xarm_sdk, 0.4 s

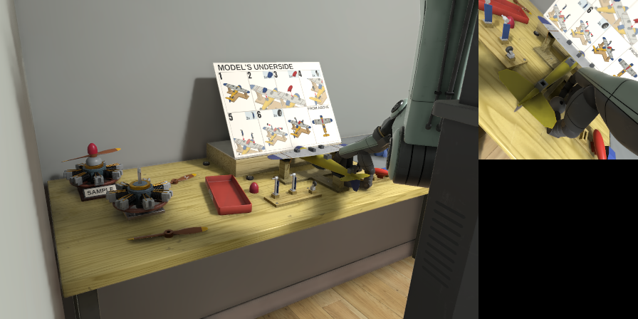R 465 -115 799, 2 1 -100, 86 50 3, 21, tips 22 28 129, 23 83 130, 8 53 89, -13 48 79. Camera -414 446 1196, 92 -23 -31, -24 -97 2
arm.set_servo_cartesian([465.0, -114.9, 799.4, 178.5, 0.0, 120.2])
arm.set_gripper_position(157)
arm.move_thumb(22.2, 27.5, 129.1)
arm.move_index(22.6, 83.1, 130.5)
arm.move_middle(8.0, 52.8, 89.4)
arm.move_ring(-13.5, 48.3, 79.5)

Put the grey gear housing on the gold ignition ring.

arm.set_servo_cartesian([465.1, -115.0, 821.8, 178.6, 0.0, 120.2])
arm.set_gripper_position(33)
arm.move_thumb(23.0, 37.5, 126.4)
arm.move_index(23.8, 73.3, 127.0)
arm.move_middle(8.0, 52.0, 82.3)
arm.move_ring(-13.5, 48.3, 74.4)
